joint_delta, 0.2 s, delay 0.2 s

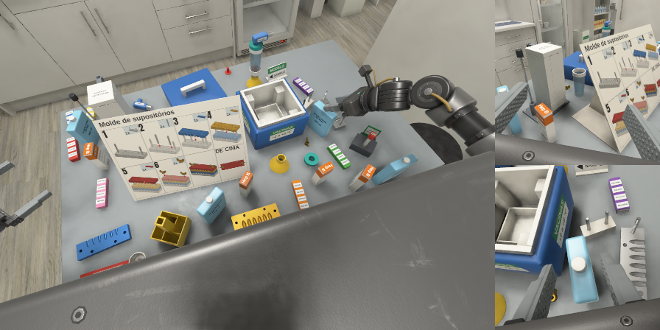R joints 7 59 -11 98 -47 -16 -118, 540 -463 168, 65 26 -72, 37 -93 0, 52. L joints -11 78 -27 98 9 36 -134, 472 437 259, 66 -73 -18, -75 -62 -24, 110. Torso joints 882. Base. Head -17 63. Camera 110 -18 758, 44 -13 -89, -29 -96 0

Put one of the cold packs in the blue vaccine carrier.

R521461467441527503442488 L499500500500501500500500
